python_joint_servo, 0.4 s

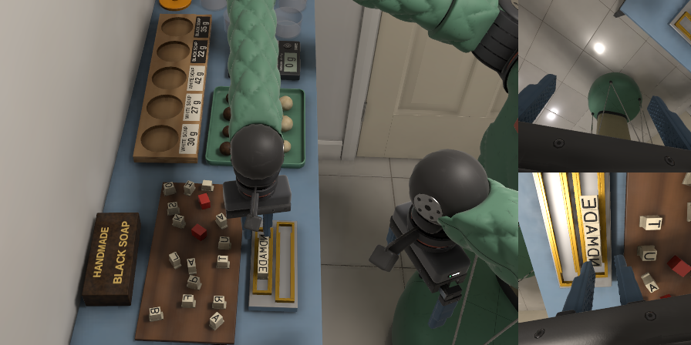R joints 113 32 -108 108 -74 79 -7, 717 -45 67, 0 0 -100, 98 -21 0, 25. L joints 125 56 -99 120 -63 98 -115, 594 242 251, 0 0 -100, 0 -100 0, 110. Torso joints 491. Camera 974 611 1038, -24 -61 -76, -93 36 1
right.servo_j([1.967, 0.564, -1.888, 1.882, -1.285, 1.374, -0.119])
right.gripper.move(0.025)
left.servo_j([2.185, 0.979, -1.720, 2.103, -1.100, 1.710, -2.010])
left.gripper.move(0.110)
torso.move(0.491)

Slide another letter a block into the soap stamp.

right.servo_j([1.897, 0.535, -1.830, 1.745, -1.316, 1.427, -0.889])
left.servo_j([2.185, 0.979, -1.720, 2.104, -1.101, 1.709, -2.009])
